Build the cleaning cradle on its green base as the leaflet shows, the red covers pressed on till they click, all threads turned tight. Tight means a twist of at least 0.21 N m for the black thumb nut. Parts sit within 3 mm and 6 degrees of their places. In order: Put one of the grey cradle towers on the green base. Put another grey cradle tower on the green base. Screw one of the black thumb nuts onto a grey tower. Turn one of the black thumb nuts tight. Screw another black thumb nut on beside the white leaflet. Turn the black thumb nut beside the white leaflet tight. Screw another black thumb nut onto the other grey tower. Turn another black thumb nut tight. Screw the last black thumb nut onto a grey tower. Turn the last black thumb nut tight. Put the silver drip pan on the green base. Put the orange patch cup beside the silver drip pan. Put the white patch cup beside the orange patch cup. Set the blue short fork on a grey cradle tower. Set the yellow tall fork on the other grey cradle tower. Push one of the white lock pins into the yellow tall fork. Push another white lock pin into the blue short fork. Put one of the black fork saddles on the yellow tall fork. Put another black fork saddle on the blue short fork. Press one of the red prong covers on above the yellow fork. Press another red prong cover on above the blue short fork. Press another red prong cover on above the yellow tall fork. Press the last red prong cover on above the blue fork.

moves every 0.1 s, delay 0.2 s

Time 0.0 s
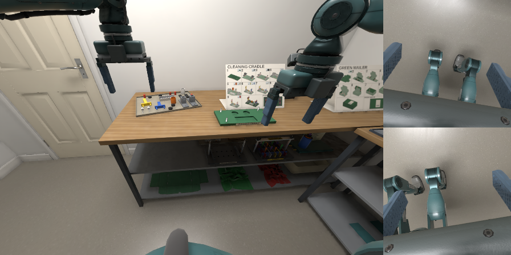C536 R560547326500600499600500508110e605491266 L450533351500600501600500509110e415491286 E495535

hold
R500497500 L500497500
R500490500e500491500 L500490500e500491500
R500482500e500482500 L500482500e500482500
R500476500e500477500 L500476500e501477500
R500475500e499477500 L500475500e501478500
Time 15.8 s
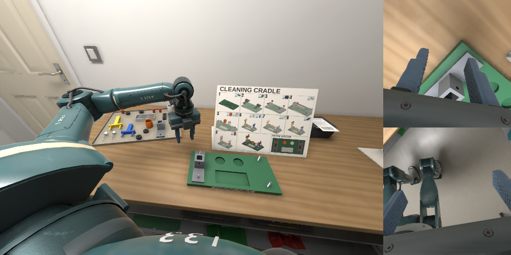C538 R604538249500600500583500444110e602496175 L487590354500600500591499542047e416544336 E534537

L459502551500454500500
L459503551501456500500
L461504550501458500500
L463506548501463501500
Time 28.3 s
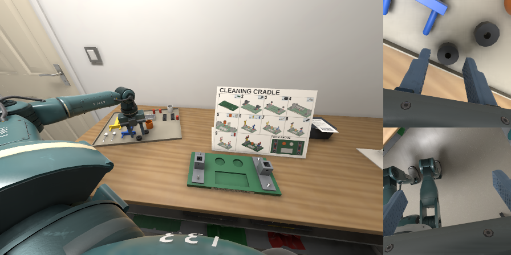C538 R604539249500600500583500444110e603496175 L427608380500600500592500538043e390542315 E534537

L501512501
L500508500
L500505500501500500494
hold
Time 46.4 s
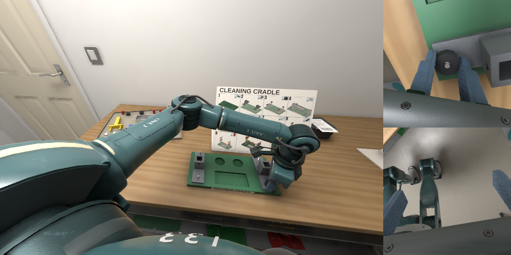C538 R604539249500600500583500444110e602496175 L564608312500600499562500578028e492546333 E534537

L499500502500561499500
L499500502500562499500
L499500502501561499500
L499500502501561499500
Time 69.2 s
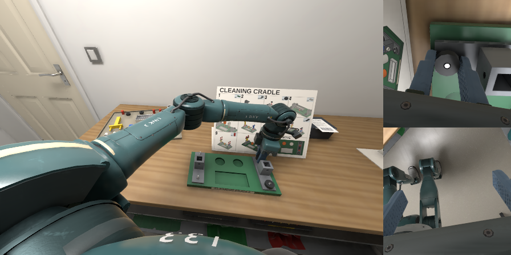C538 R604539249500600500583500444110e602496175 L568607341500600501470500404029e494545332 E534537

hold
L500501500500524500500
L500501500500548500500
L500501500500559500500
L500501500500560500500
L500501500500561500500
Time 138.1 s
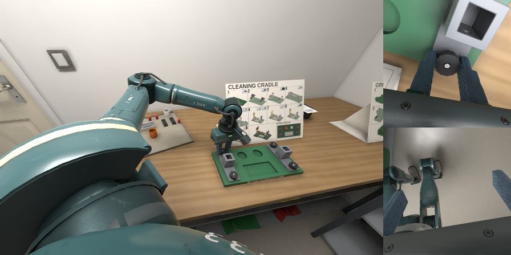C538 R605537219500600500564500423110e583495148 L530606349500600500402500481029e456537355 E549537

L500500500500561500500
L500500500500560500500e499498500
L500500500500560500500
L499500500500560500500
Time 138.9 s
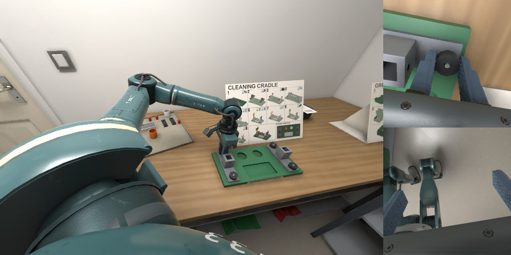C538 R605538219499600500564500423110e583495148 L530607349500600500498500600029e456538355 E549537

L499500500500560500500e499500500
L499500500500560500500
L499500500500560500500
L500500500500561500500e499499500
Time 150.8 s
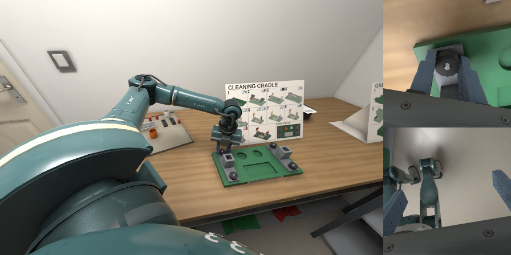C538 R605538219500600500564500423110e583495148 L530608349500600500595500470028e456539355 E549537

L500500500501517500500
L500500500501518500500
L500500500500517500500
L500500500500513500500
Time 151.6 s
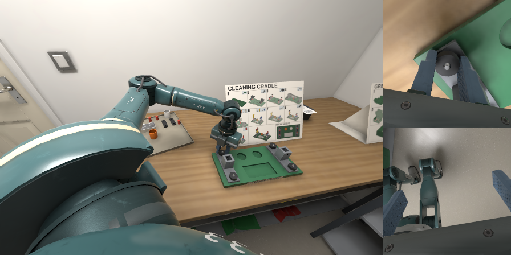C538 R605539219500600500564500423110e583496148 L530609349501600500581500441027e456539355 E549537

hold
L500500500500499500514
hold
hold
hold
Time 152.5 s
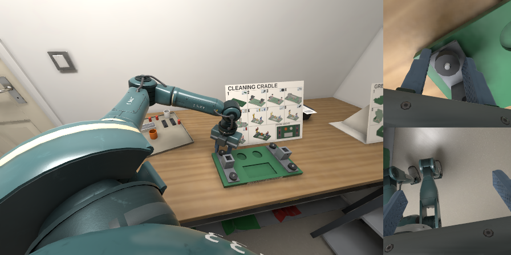C538 R605539219500600500564500423110e583496148 L530608349501600500582500443041e456539355 E549537

L452483524500471500500
L443491529500464500500
L442495530500459501526
L440499530500455501500
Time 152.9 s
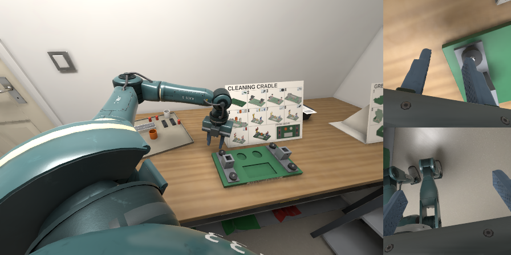C538 R605539219499600500564500423110e583496148 L518599354501600500594499466041e443537353 E549537

L440500529500454501500
L440501529500452501500
L441501530500451500500
L441501530500451500500
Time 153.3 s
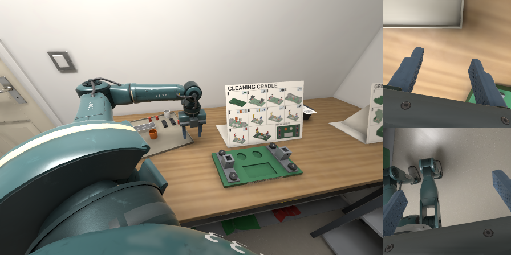C538 R605539219499600500564500423110e583496148 L494598367500600500596500528063e422540344 E549537

L441501530500451501500e476506477
L441501530500452501500e481507480
L442502530500454501500e485506484
L442502529500456501500e489505487
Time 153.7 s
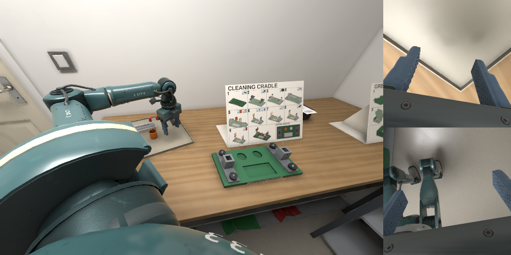C538 R605539219499600500564500423110e583496148 L469598380500600500553500585067e409542334 E549537

L442504528501459501500
L445507528501464500500
L452511524501470500500
L467515517500479501500
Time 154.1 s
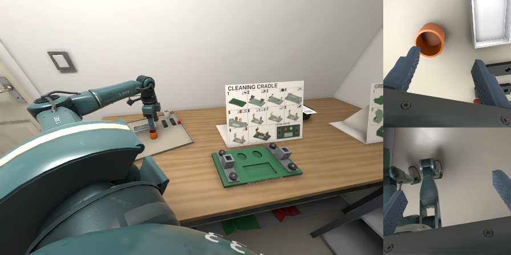C538 R605539219500600500564500423110e583496148 L444599392500600500491500600067e404545329 E549537

L482516510500488501500
L493510505
L498503501501499500500
hold
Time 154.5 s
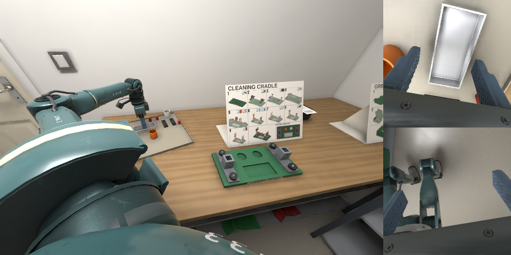C538 R605539219500600500564500423110e583496148 L429605399500600499459501591067e404544329 E549537

hold
hold
hold
L501500500
hold
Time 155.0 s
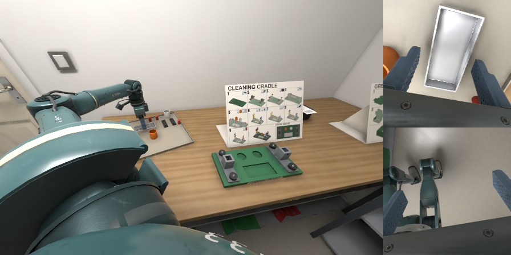C538 R605539219500600500564500423110e583496148 L428606400500600500458500591067e404544329 E549537

hold
hold
L500507501500501500500
L500513503500501499500
L499513503
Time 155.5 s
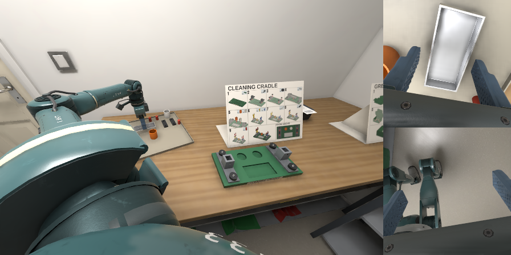C538 R605539219500600500564500423110e583496148 L429606400500600500458500591067e404544329 E549537

L499510501
L500507500
L500505500500500500492
hold
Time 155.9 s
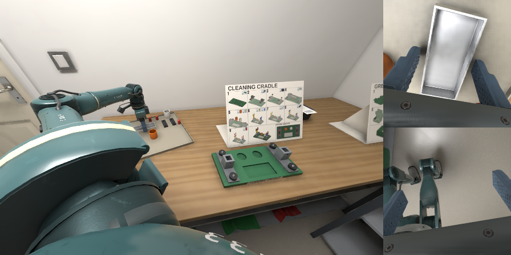C538 R605539219500600500564500423110e583496148 L428611400501600500459500591067e405544330 E549537

L500501500500500500492
L500500500500500500492
L500500500500500500492
hold
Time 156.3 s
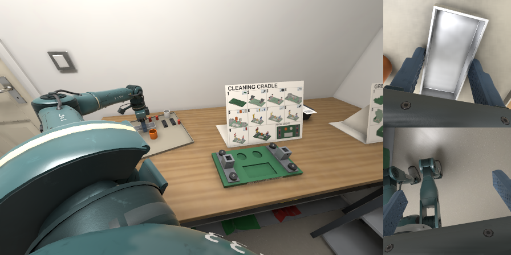C538 R605539219500600500564500423110e583496148 L428612401501600500459500591054e405544330 E549537

L500497500
L500486500500501500492
L504474498500503500500
L519467491500512500500
L535468482500522500500e497503496
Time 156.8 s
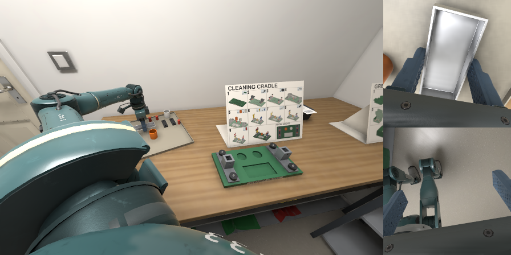C538 R605539219500600500564500423110e583496148 L428610400501600500459500591053e405544330 E549537

L548476476500529500500e499504498
L554484472500532500500
L557490471500535500500
L558493471499537500500
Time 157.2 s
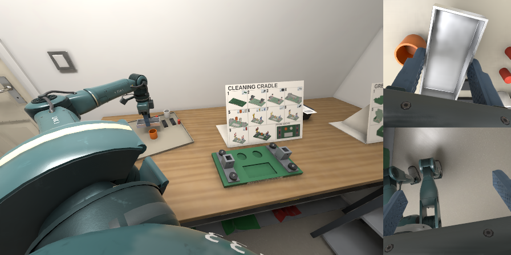C538 R605539219500600500564500423110e583496148 L441597394501600500486500599053e403544328 E549537

L558495471499539500500
L558496470499540499500
L558496470500542499500
L557496470500543499500
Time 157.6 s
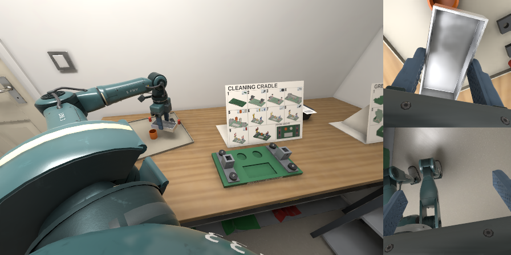C538 R605539219500600500564500423110e583496148 L465594382500600500538500593053e408543333 E549537

L556496471500543500500
L557496471500543500500
L557496471500543500500e542490523
L556496471500544500500e546488522
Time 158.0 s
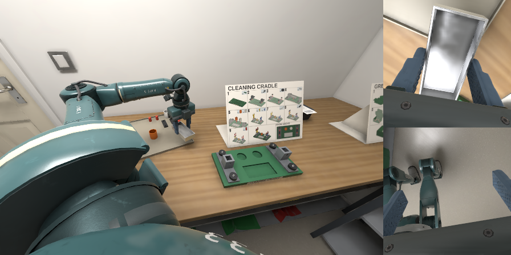C538 R605539219500600500564500423110e583496148 L489592369501600500585499553053e419540342 E549537

L556495471500544499500e548487519
L557496470499543499500
L557495471499542500500
L557496471500542500500
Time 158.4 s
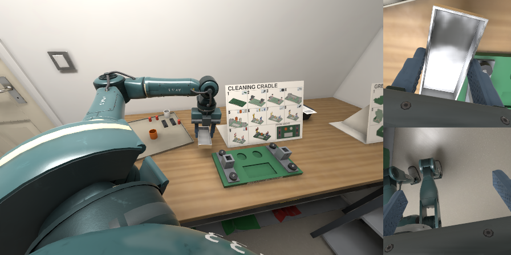C538 R605539219500600500564500423110e583496148 L513591357500600500600500491053e438536351 E549537

L556498471500539499500
L557500470500538499500
L556505471500536500500e560497494
L554511472500535500500
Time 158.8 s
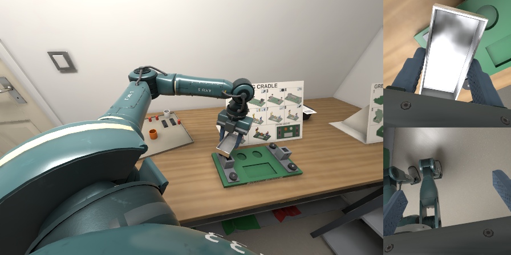C538 R605539219500600500564500423110e583496148 L537590344500600500577500436053e462533355 E549537

L547521476500531499500
L537529481500525499500
L521531490500518499500
L509527496500511499500
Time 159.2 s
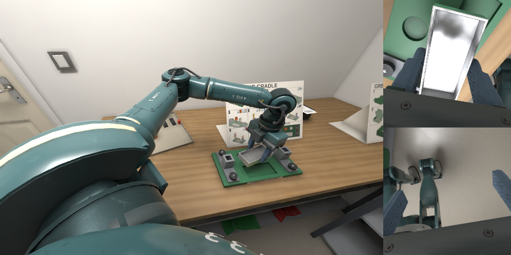C538 R605539219500600500564500423110e583496148 L559594333499600500536500407053e487534352 E549537

L502516500500505499500
L500506500
hold
hold
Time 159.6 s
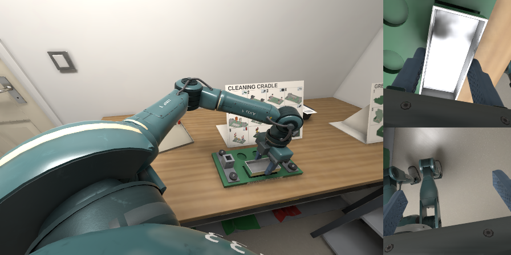C538 R605539219500600500564500423110e583496148 L565605329500600500518500402053e493540349 E549537

L499499501
hold
L499499501
L499499501
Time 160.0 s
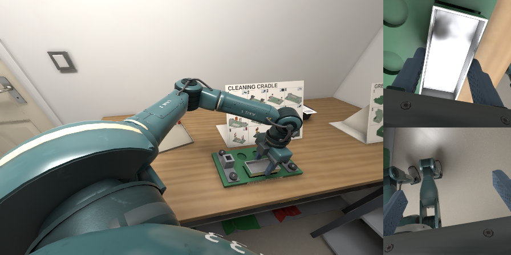C538 R605539219500600500564500423110e583496148 L565605330500600500518500402053e493540349 E549537

hold
hold
hold
L500500499497501502500
L499501497490501504500
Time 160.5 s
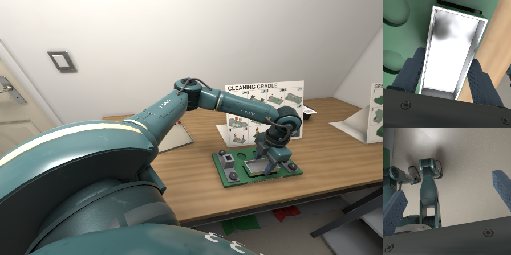C538 R605539219500600500564500423110e583496148 L565605330500600500518500402053e493540350 E549537

L499503497489500505500
L500505499494500503500
L501505500
L502503502
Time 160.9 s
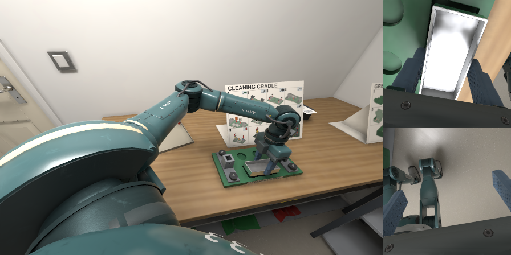C538 R605539219500600500564500423110e583496148 L564606329496599490518490402053e493542349 E549537

L502502504
L503501504
L503501503502500499500
L501502502505500498500
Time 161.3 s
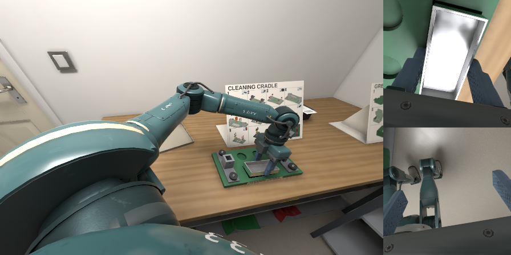C538 R605539219500600500564500423110e583496148 L565607330495599488517490402053e494543349 E549537

L501504501508500497500
L500505501508500497500
L500505500506500498500
L500504500503500499500
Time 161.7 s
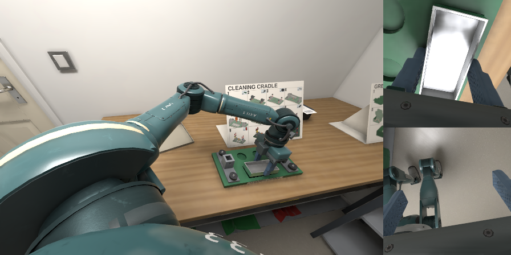C538 R605539219500600500564500423110e583496148 L565608330497600495517495402053e494542349 E549537

L499503499
hold
hold
hold
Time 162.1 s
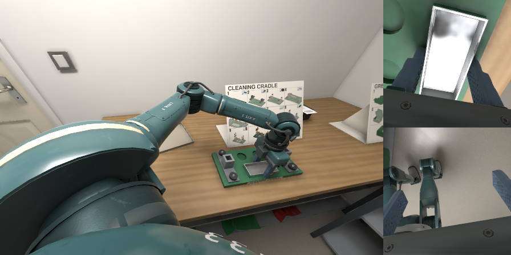C538 R605539219500600500564500423110e583496148 L565610330499600500517500401053e494542349 E549537

L500500500500500500512
hold
hold
hold
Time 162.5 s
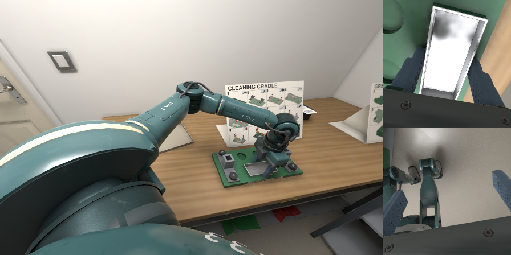C538 R605539219500600500564500423110e583496148 L565610330499600500517501401059e494542349 E549537

L499492500500498500500
L498479501500495500500
L488469506500487500500
L471466513500476501500e471480510
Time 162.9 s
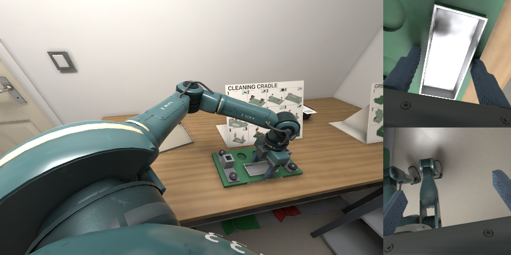C538 R605539219499600500564500423110e583496148 L565608330499600500519500402065e494542349 E549537

L456470519500467501500e455482513
L447480524500461500500e442489513
L442489526500457500500e438495509
L441494527500454500500
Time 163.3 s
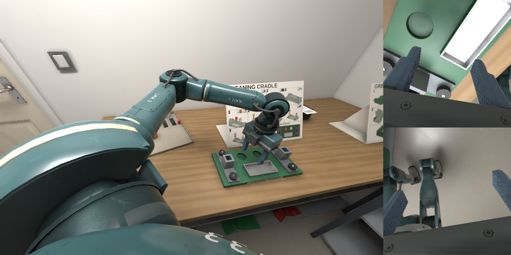C538 R605539219499600500564500423110e583496148 L552595336499600500554501416065e482535353 E549537

L442498525500452501488
L443499525500451501500
L443501525500451501500
L445501524500452500500
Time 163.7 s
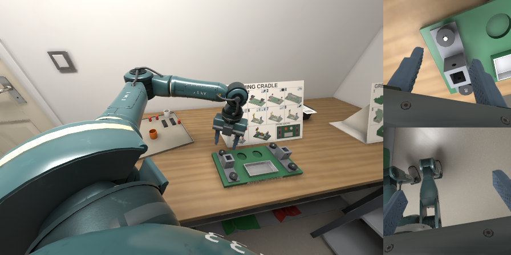C538 R605539219499600500564500423110e583496148 L527592347500600500595500468055e456534355 E549537

L446500524500452500500
L447500524500452501500
L446500525500452501500
L444500525500451501500
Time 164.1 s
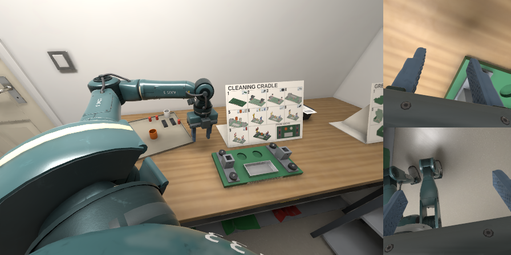C538 R605539219499600500564500423110e583496148 L504593357501600499593500537053e431538349 E549537

L444500525501452501500
L443501525501452501500
L442502526500453501500e472509472
L441503526500455500500e476511474
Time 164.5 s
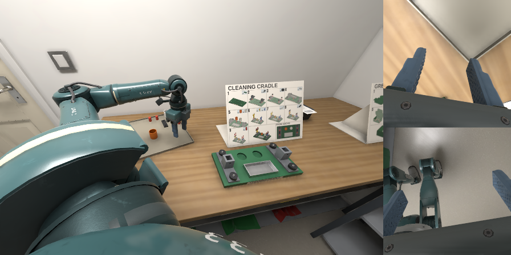C538 R605539219499600500564500423110e583496148 L480593368500600500546500589053e414541338 E549537

L444506525500460500500
L447510524501464501500
L457514519501471501500
L471517512500480501500
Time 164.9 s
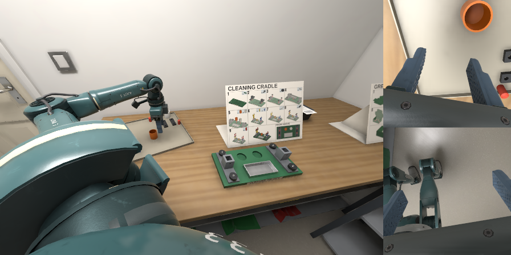C538 R605539219500600500564500423110e583496148 L456595379501600499484501599053e403545327 E549537

L484515507500489501500
L494508503
L500502501501499500500
hold
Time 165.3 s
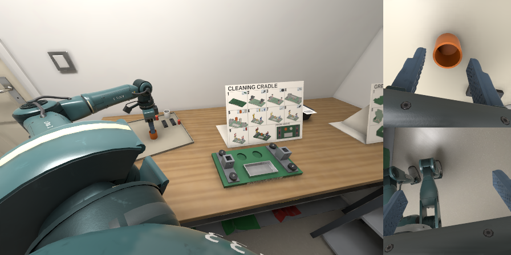C538 R605539219499600500564500423110e583496148 L445601383500600500459500591053e400546324 E549537

hold
L501506500
L501513500500500499500
L501518500
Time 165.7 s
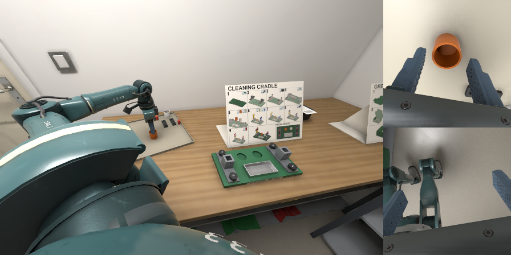C538 R605539219500600500564500423110e583496148 L445602384500600500459500591053e400546324 E549537

L500518500
L500513500
L500506500500500500496
hold
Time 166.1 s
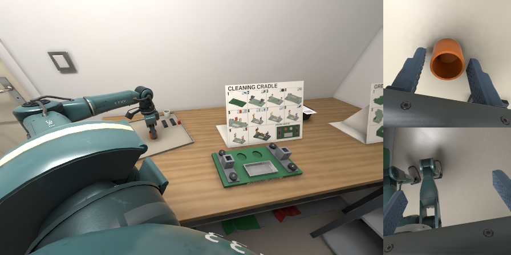C538 R605539219500600500564500423110e583496148 L445609384501600500459500591053e400545324 E549537

L501501500500500500496
L501500500
L500500500500500500496
hold
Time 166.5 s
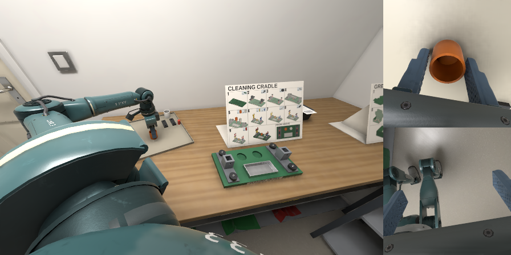C538 R605539219500600500564500423110e583496148 L446610384501600500459500591045e400545324 E549537

L500500500500500500496
hold
L500500500500500500496
hold
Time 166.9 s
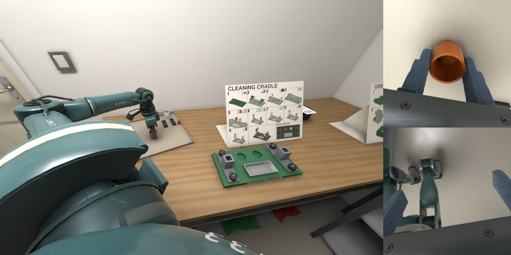C538 R605539219500600500564500423110e583496148 L446610384501600500459500591039e400545324 E549537

L500498499
L502486499500503500500e499505498
L509474497500508500500
L529472491500519500500
L549478484500531501500
L560486480500540501500
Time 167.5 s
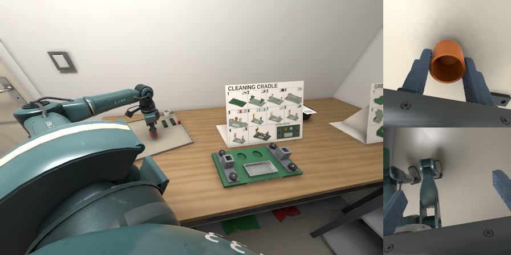C538 R605539219500600500564500423110e583496148 L447604383501600500463500593039e400546324 E549537

L563491479500545500500
L563495479500548499500
L563497479499550499500
L561497479499551500500
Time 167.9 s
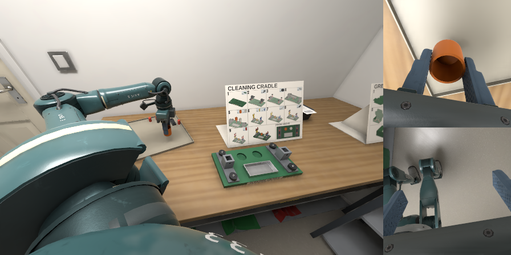C538 R605539219500600500564500423110e583496148 L470597375500600501516499599039e408543333 E549537

L559497480500550500500
Re500500501 L559498480500550499500e546489525
L559498480500550499500
L559497481500550500500
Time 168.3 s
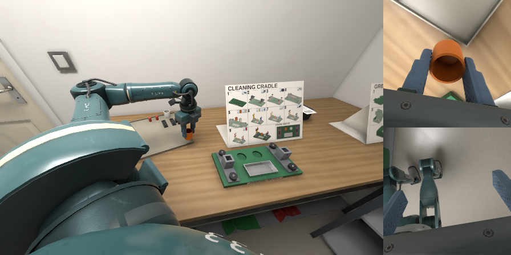C538 R605539219500600500564500423110e583496148 L496596366500600500579500561039e424540345 E549537

L561499479500551500500
L562501479500550500500
L563502479499547499500e561496507
L560507480499542499500e560496501
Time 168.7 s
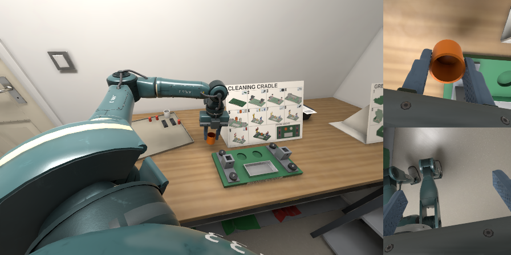C538 R605539219500600500564500423110e583495148 L521595358500600500600500492039e446535354 E549537

L555512482500537499500e557500497
L538518487501527500500e541507496
L523518492500518499500e525509497
L509514497500509499500
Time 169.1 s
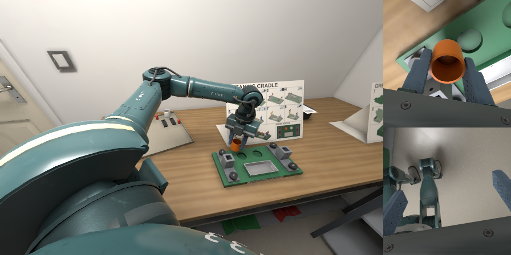C538 R605539219499600500564500423110e583495148 L546597349500600500576500435039e472534355 E549537

hold
hold
L499500501500500500500
hold
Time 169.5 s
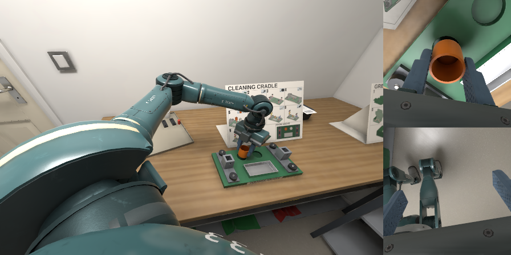C538 R605539219500600500564500423110e583496148 L552603347500600500564500423039e478537354 E549537

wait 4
L500500499
hold
hold
hold
